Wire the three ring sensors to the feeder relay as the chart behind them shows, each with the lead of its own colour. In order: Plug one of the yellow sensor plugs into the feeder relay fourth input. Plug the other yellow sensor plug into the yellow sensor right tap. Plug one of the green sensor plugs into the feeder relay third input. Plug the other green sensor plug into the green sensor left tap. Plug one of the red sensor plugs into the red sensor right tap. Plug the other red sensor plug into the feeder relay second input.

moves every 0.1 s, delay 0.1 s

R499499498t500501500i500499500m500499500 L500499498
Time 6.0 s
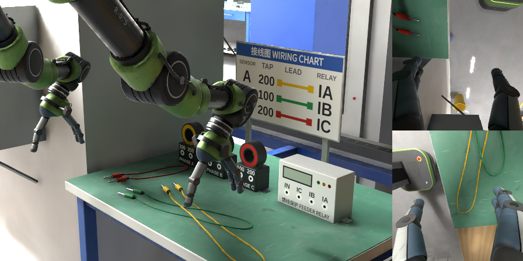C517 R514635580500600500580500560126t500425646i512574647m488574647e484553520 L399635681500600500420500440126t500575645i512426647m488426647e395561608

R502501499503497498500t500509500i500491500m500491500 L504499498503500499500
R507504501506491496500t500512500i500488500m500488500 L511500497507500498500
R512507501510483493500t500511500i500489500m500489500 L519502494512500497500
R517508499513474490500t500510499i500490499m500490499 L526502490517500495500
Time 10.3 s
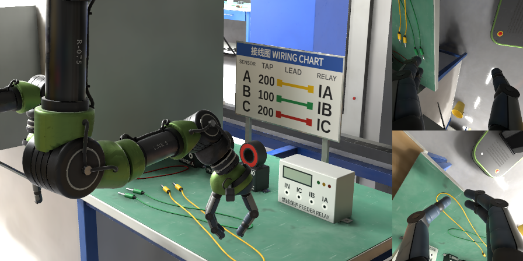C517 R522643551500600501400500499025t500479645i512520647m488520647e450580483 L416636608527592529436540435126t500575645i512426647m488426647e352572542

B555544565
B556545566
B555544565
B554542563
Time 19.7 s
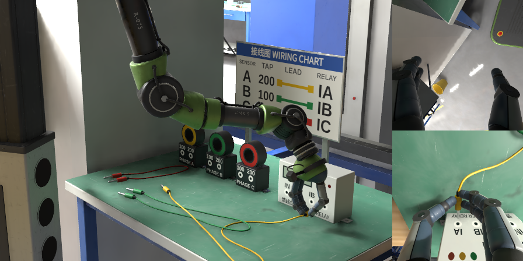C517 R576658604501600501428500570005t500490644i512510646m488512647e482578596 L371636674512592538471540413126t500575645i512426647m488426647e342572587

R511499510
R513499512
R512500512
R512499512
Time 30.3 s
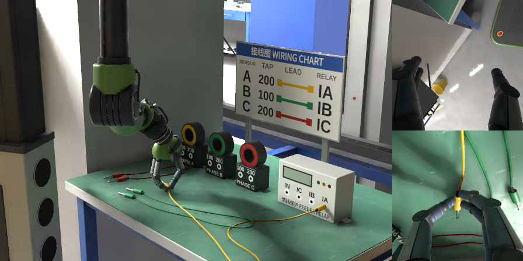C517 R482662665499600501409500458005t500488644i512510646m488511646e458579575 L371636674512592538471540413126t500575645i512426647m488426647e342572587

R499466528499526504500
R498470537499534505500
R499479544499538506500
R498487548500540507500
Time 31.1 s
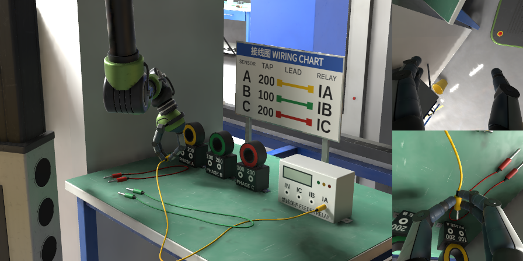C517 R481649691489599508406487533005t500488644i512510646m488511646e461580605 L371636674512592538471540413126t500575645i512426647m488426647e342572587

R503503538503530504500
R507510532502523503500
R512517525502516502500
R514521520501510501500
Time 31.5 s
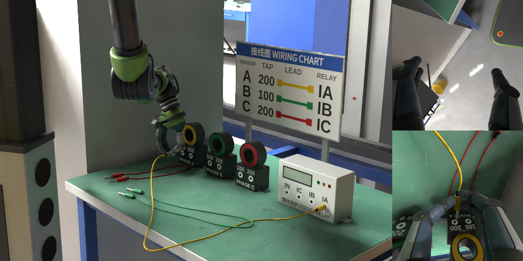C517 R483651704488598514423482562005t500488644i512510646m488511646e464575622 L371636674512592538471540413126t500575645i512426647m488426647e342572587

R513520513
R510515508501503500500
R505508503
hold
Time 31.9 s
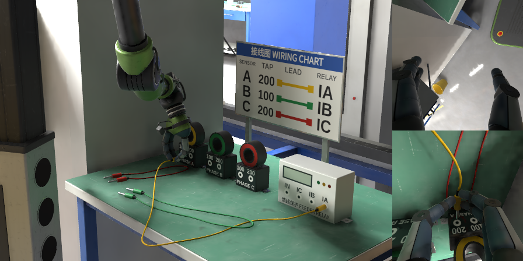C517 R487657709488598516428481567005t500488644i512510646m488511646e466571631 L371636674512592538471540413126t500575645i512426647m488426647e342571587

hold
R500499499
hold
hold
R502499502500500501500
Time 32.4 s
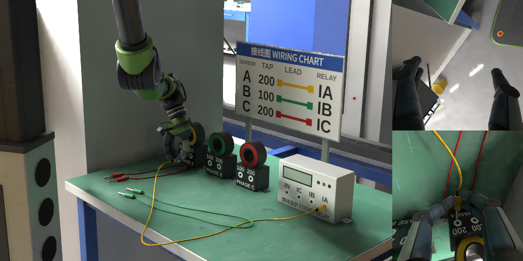C517 R487658709489598516428481567005t500488644i512510646m488511646e467571632 L371636674512592538471540413126t500575645i512426647m488426647e342571587

R504499505499499501500
R507499508
R510499509
R512500509
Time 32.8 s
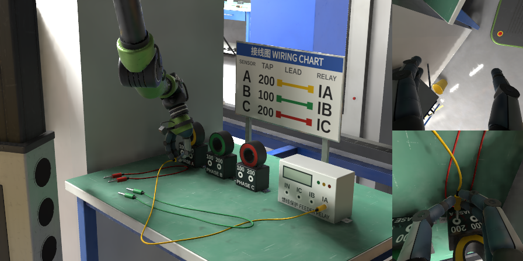C517 R488658711488598515428480566005t500488644i512510646m488511646e467570634 L371636674512592538471540413126t500575645i512426647m488426647e342571587

R513499510
R513499510
R513499510
R514498511
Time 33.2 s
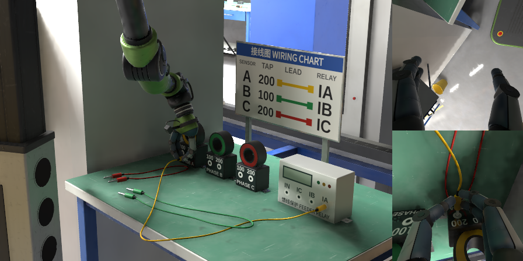C517 R492658714487598515428481566005t500489644i512510646m488511646e470567639 L371636674512592538471540413126t500575645i512426647m488426647e342571587

R513499511
R514498512
R514498513
R511499509
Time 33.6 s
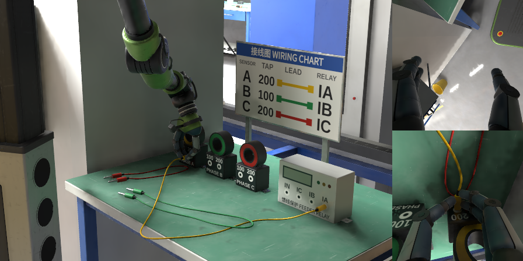C517 R495658717487598514428481566005t500489644i512511646m488511647e472563644 L370636674512592538471540413126t500575645i512426647m488426647e342572587

hold
R505498504502501499500
R501498501
R499499499
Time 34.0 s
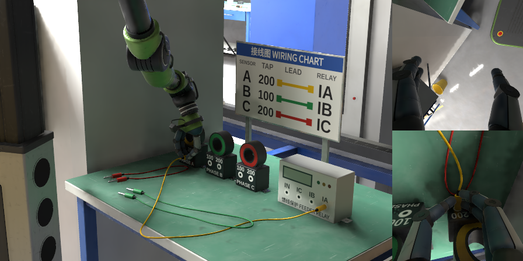C517 R496658717487598514428481566005t500489644i512511646m488511647e473562646 L370636674512592538471540413126t500575645i512426647m488426647e342572587

R497499498
hold
R498499498
hold
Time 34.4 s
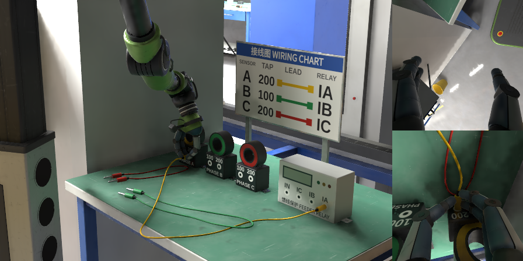C517 R495658717487598515428480567005t500489644i512511646m488511647e472564643 L371636674512592538471539413126t500575645i512426647m488426647e342572587

Rt500522488i500482491m500480490
Rm500480491
Rt500524486i500480490m500478489
Rt500521489i500483492m500481491
Rt500511495i500492496m500490495
Rt500498500i500503500m500502499
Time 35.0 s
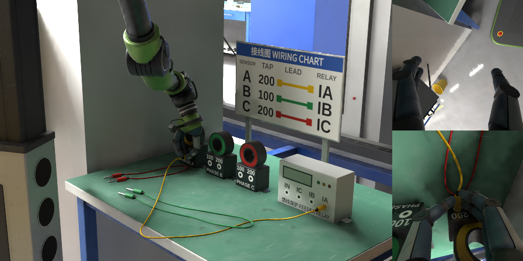C517 R495658717488598516428480567005t500489644i512510646m488511647e472564643 L371636674512592538471540413126t500575645i512426647m488426647e342571587

Rt500493501i500507500m500506500
Rt500493501i500507500m500506500
Rt500494501m500505500
Rt500498500m500502500
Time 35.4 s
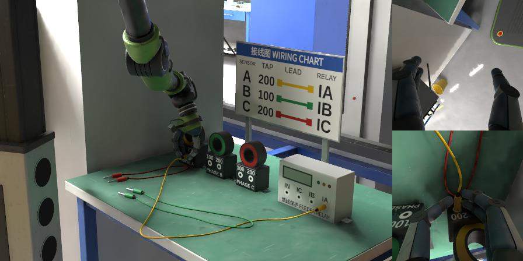C517 R495658717488598515428480567018t500482645i512517646m488517646e471564643 L371636674512592538471540413126t500575645i512426647m488426647e342571587

Ri500500501
R499494499t500498500i500503500m500503500
R497485497500499500500i500502500
R492476493500495500500i500502500m500502500
R486471487499489499500
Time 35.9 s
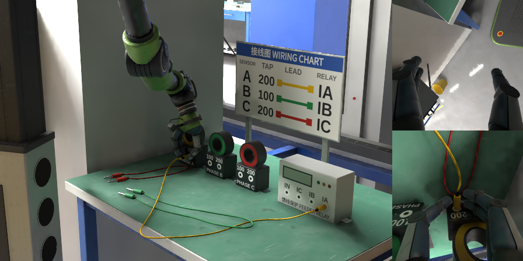C517 R495656717488598515428480566023t500479645i512520646m488520646e471565641 L371636674512592538471540413126t500575645i512426647m488426647e342571587

R479473479498480498500
R474479472498472497500
R472487466498465497500
R474493460498463497500
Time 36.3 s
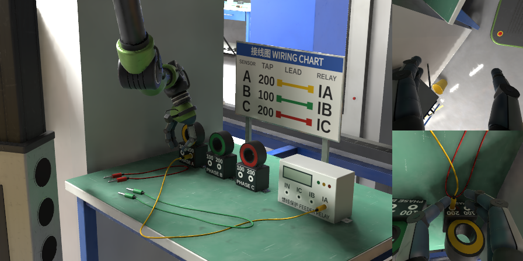C517 R489647711487598512416483552024t500479645i512520647m488520646e467572630 L371636674512592538471540413126t500575645i512426647m488426647e342571587

R477498456498461496500
R479500453499462496500
R480501452499462495500
R480501452500462496500
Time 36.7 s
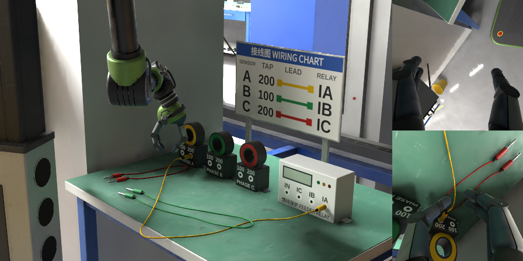C517 R481646697488599504401487512024t500479645i512520647m488520646e462578612 L371636674512592538471540413126t500575645i512426647m488426647e342571587

R481501453500462496500
R480501453501462496500
R480501453502462496500
R480501452502462496500
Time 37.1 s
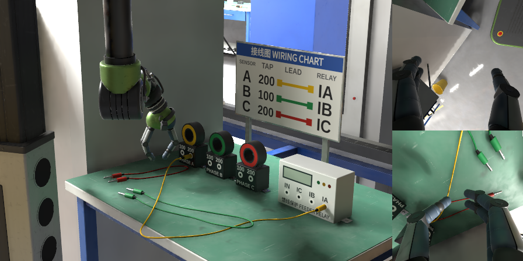C517 R474646682492600499406492468024t500479645i512520647m488520646e460581591 L371636674512592538471540413126t500575645i512426647m488426647e342572587

R481501453502462497500
R481503456502464497500
R481509465503469498500
R481519479502477498500
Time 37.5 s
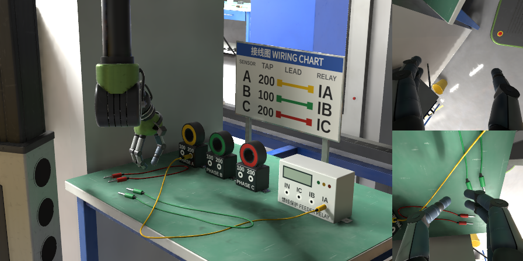C517 R467647666497600499428497431024t500479645i512520647m488520646e461578570 L371636674512592538471540413126t500575645i512426647m488426647e342572587

R484523491502485500500
R488521499501492500500
R494513501
R497506502
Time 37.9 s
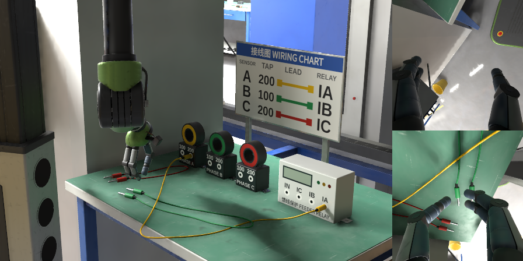C517 R462653661499600500445500416024t500479645i512520647m488520646e463576563 L371636674512592538471540413126t500575645i512426647m488426647e342572587

R499502501
hold
hold
hold
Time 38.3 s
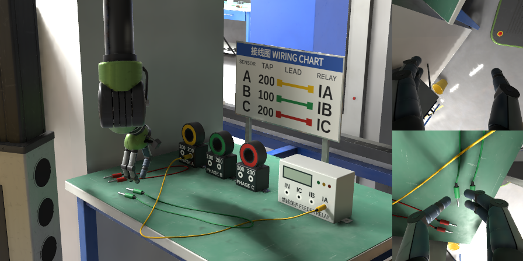C517 R461655661499600501446500416024t500479645i512520647m488520646e463577564 L371636674512592538471540413126t500575645i512426647m488426647e342572587

R501510500
R502520501
R502527500
R502526500
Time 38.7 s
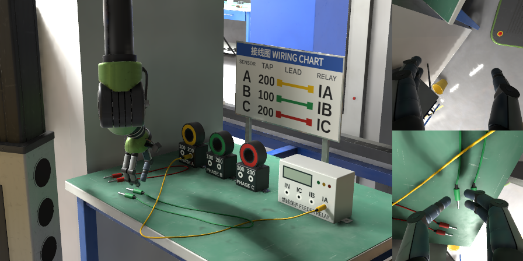C517 R461659662499600501446500416024t500479645i512520647m488520646e463577565 L371636674512592538471540413126t500575645i512426647m488426647e342572587

R501521499
R500515500
R500508500
hold
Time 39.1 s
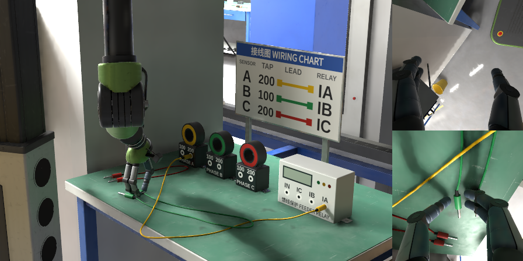C517 R462666662499600501446500416024t500479645i512520647m488520646e462578567 L371636674512592538471540413126t500575645i512426647m488426647e342572587

hold
Rt500504500i500495500m500495500
hold
Rt500504500
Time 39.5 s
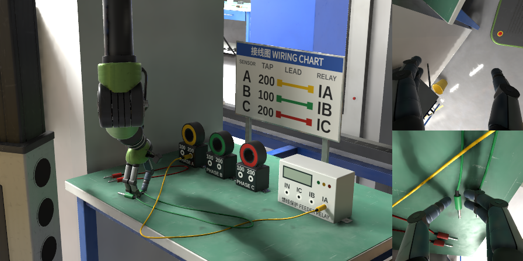C517 R462666662499600501446500416021t500480645i512519646m488518647e462578567 L371636674512592538471540413126t500575645i512426647m488426647e342572587

Rt500504500i500495500m500495500
Rt500504500i500496500m500495500
Rt500504500i500496500m500495500
Rt500504500i500496500m500495500
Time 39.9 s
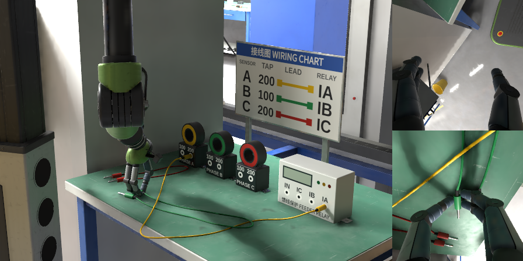C517 R462666662499600501446500416012t500485645i512513646m488513647e462578567 L371636674512592538471540413126t500575645i512426647m488426647e342572587

Rt500499500i500495500m500500499
Rt500505498i500497499m500496498
Rt500515493i500490495m500488495
Rt500525487i500483492m500481492
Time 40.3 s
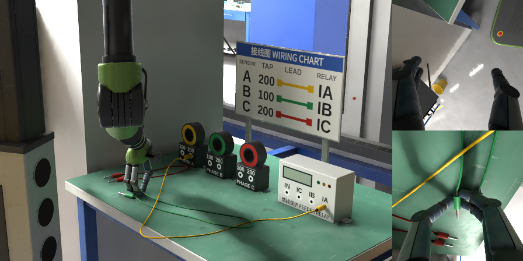C517 R462666662499600501446500416009t500485645i512511647m488512646e462578567 L371636674512592538471540413126t500575645i512426647m488426647e342572587

R500501499t500525486i500481491m500480491
hold
hold
R501490499
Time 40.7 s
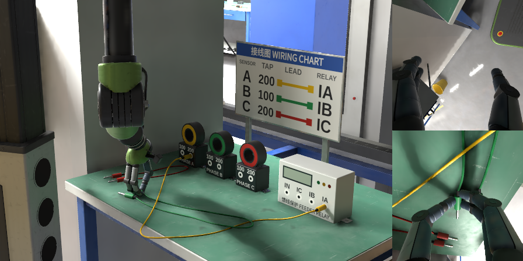C517 R462666662499600501446500416005t500489643i512511646m488511646e462578567 L371636674512592538471540413126t500575645i512426647m488426647e342572587

R503479498500502500500
R511467495500506500500t500520490i500483492m500482492
R521463490500511500500t500515493i500487494m500486494
R537466483499518500500
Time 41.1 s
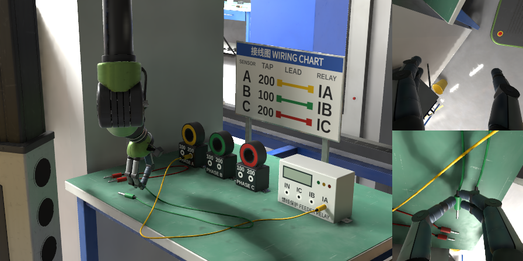C517 R464659661499600501443500418005t500489643i512511646m488511646e462577565 L371636674512592538471540413126t500575645i512426647m488426647e342572587

R550472478499525499500t500517492i500486494m500485493
R559481474498530499500t500519491i500484493m500483492
R563489472497532499500t500522489i500482492m500481491
R566494472497532500500t500523488i500481491m500480490
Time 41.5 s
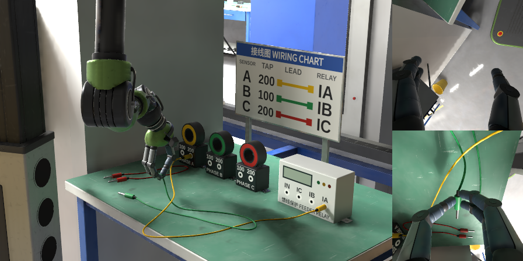C517 R480650654499600500422499437006t500489643i512511646m488511646e456575560 L371636674512592538471540413126t500575645i512426647m488426647e342572587

R567498471497532500500
R567499471497533500500t500522488
R566499470497533500500
R566499468498532500500
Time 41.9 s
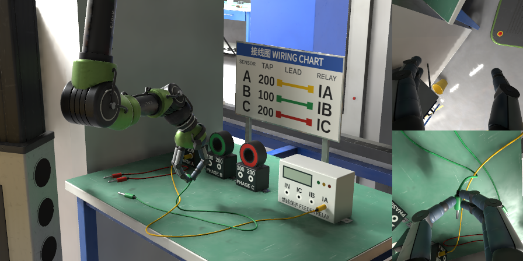C517 R502649644497600498405496470005t500489643i512511646m488511646e447576565 L371636674512592538471540413126t500575645i512426647m488426647e342572587

R565499466499531499500
R564499464500531498500
R563499463500531497500
R563499463500531497500
